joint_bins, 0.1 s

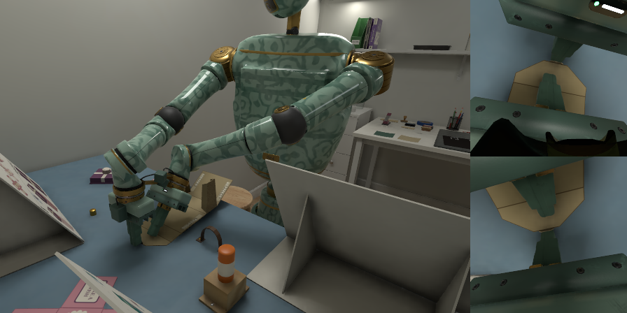R joints 61 11 -50 53 79 -109 -114, 585 -157 17, -2 1 -100, 4 100 1, 0. L joints 74 -21 -111 50 59 -74 114, 536 -148 16, 61 -2 -79, -3 -100 0, 0. Torso joints 322. Base. Camera 954 333 454, -81 -47 -34, -52 85 4

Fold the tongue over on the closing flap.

131 124 128 119 131 124 126 0 128 128 128 128 128 128 128 0 128 128 128 128
